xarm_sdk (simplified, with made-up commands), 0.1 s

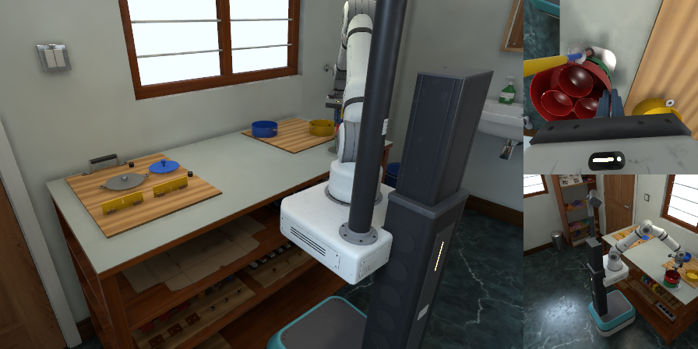R 473 -398 110, 0 0 -100, 93 38 0, 3. Base. Camera -453 713 541, 72 -54 -43, -60 -80 -1
arm.set_servo_cartesian([473.1, -398.0, 109.7, -179.9, 0.1, 112.2])
arm.set_gripper_position(22)
base.move(0.0, 0.0, 0.0)

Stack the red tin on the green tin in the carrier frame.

arm.set_servo_cartesian([472.6, -397.5, 98.5, -179.4, 0.0, 112.1])
arm.set_gripper_position(0)
base.move(0.1, 0.0, 0.0)
